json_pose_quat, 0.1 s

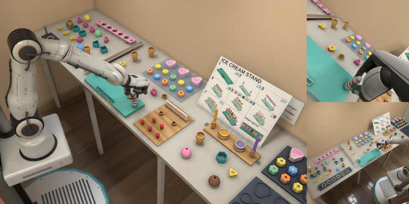R 591 102 99, 2 1 -100, 91 42 2, 5, tips 23 47 176, 24 84 178, 9 63 89, -14 60 80, -31 59 72. Base. Camera 182 -987 1204, 31 64 -70, 90 -43 0
{"arm": {"position": [0.591, 0.102, 0.099], "rotation": [0.006, 0.539, 0.842, 0.007], "gripper": 0.005, "thumb": [0.023, 0.047, 0.176], "index": [0.024, 0.084, 0.178], "middle": [0.009, 0.063, 0.089], "ring": [-0.014, 0.060, 0.080], "little": [-0.031, 0.059, 0.072]}, "base": [0.000, 0.000, 0.000]}

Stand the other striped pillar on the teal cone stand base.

{"arm": {"position": [0.588, 0.101, 0.090], "rotation": [0.004, 0.538, 0.843, 0.003], "gripper": 0.000, "thumb": [0.026, 0.084, 0.161], "index": [0.029, 0.046, 0.161], "middle": [0.009, 0.063, 0.090], "ring": [-0.014, 0.061, 0.079], "little": [-0.030, 0.059, 0.073]}}
